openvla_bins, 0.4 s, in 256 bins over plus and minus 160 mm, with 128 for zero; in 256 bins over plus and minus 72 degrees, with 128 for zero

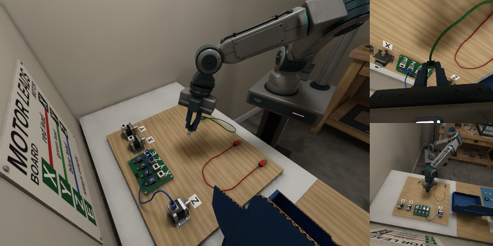R 23 10 580, -18 83 53, 91 34 -22, 16. Base. Camera 1397, -5 -74 -67

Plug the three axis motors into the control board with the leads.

104 138 116 136 82 103 0 128 128 128
